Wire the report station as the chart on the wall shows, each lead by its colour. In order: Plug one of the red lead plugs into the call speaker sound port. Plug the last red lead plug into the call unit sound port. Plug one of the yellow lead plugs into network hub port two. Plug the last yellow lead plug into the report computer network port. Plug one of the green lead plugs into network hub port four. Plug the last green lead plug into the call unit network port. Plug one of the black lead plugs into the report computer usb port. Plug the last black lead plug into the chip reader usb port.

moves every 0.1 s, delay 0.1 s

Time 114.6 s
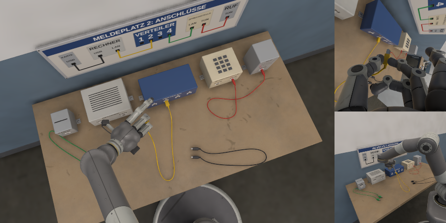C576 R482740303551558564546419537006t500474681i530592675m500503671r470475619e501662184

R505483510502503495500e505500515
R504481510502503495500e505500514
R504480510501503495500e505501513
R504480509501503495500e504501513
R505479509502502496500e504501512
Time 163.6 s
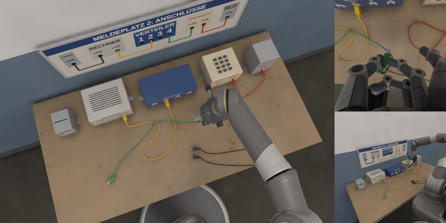C576 R545759311489599505596510526006t500473681i530578677m500502670r470475619e582664216

R498500499510495485500
R497500498510495485500
R498500498511495485500
R499500498511494485500e471482490
R498500498510494484500
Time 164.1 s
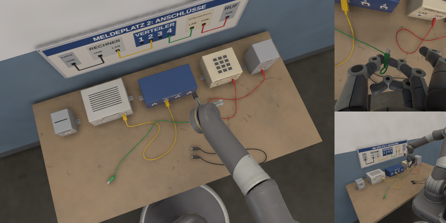C576 R545759311518595526590473534006t500473681i530578677m500502670r470475619e568653210

R498500499510495484500
R498500499510495485500e470488496
R499501498510495485500
R499502498510495485500
R497502499510495484500
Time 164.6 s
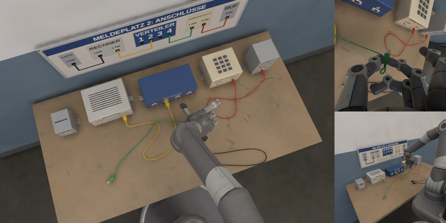C576 R545759310540579546574442535006t500473681i530578677m500502670r470475619e552645207

R497505503510494484500
R496510508508493484500e503513533
R493517514506493484500e510523549
R489523520505493484500e504529557
R487527524504493484500e493533560
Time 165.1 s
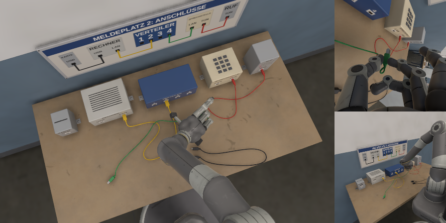C576 R543762313552558562552420531006t500473681i530578677m500502670r470475619e549650221

R487529525504492483500
R488530525503492484500
R488530524503494486500
R490528522502496491500e475530535
R493525520501498496500e474521523
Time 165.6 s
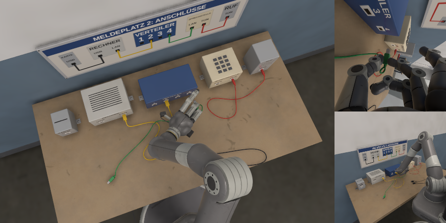C576 R536778328557536574520407530006t500473681i530578677m500502670r470475619e540668250

R497515512e482511512
hold
R501501500
hold
hold
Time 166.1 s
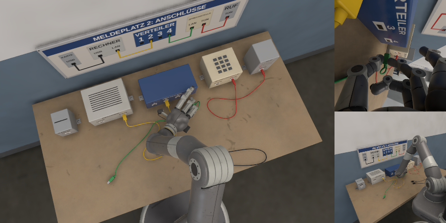C576 R534784333557533576516406529006t500473681i530578677m500502670r470475619e533674256

hold
R499501504499500499500
R497503509
R497504511499500499500
R497503510499500498500
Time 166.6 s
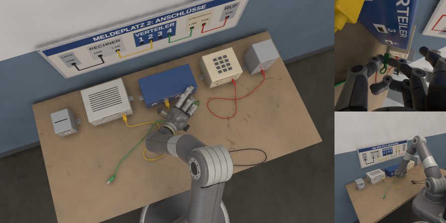C576 R533785335557533575515406530006t500473681i530578677m500502670r470475619e532675257

R497501507
R498500504
R499500503
R498500503
R498501503501500499500
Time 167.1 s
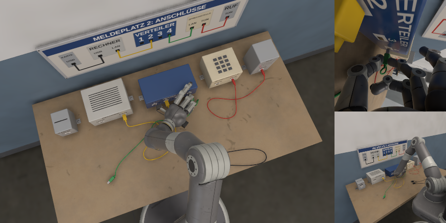C576 R532786338558533575513406531006t500473681i530578677m500502670r470475619e531677259

R499501503502500499500e490502502
R499501504503500500500e488502502
R499501506504500500500e489503502
R499501506e490502502
Re492500500
